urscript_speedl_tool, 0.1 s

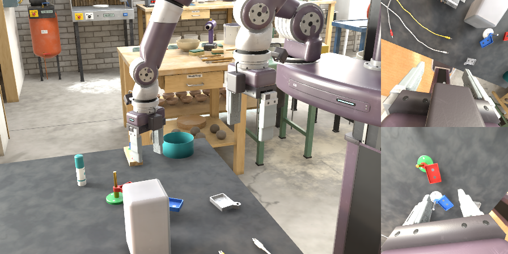R -120 483 1040, 0 100 -1, 68 1 74, 64. L 115 313 797, 0 100 0, -50 0 86, 94. Base. Camera 633, 0 37 93, 100 1 0

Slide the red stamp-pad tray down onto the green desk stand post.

speedl(in_tool([-0.001, 0.005, -0.004, 0.00, 0.00, 0.00]), a=5) # right
rq_move(82) # right
speedl(in_tool([0.000, 0.000, 0.000, 0.00, 0.00, 0.00]), a=5) # left
rq_move(0) # left
set_base([0.000, 0.000, 0.00])
